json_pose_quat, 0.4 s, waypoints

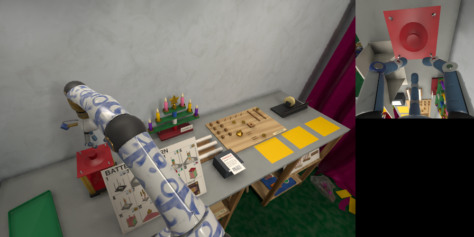R 642 191 282, -2 -1 -100, 81 -58 -1, 39, tips 0 -27 146, 24 14 146, -24 14 146. Base. Camera 16 113 857, 68 -34 -65, -45 -89 0
{"arm": {"position": [0.642, 0.191, 0.282], "rotation": [0.001, -0.889, -0.457, 0.010], "gripper": 0.039, "thumb": [0.000, -0.027, 0.146], "index": [0.024, 0.014, 0.146], "middle": [-0.024, 0.014, 0.146]}, "base": [0.000, 0.000, 0.000]}

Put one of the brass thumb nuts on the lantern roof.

{"arm": {"position": [0.635, 0.101, 0.334], "rotation": [0.003, -0.814, -0.581, 0.010], "gripper": 0.027, "thumb": [0.000, -0.026, 0.147], "index": [0.022, 0.013, 0.146], "middle": [-0.023, 0.013, 0.146]}}
